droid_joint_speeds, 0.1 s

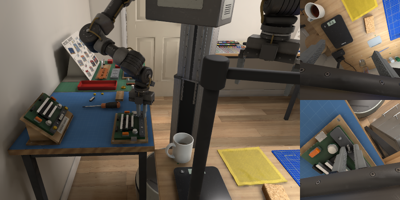R joints 50 10 -103 96 -74 -41 158, 303 -64 44, 0 0 -100, -28 96 0, 18. L joints -42 132 17 127 -46 6 152, 398 413 363, 0 0 -100, 0 100 0, 110. Torso joints 926. Camera 998 479 590, -72 -51 -47, -59 81 2

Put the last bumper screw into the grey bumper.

[0.00, 0.00, 0.00, 0.01, -0.01, -0.01, 0.01, 0.79, 0.00, 0.00, 0.00, 0.00, 0.00, 0.00, 0.00, 0.00, 0.000]
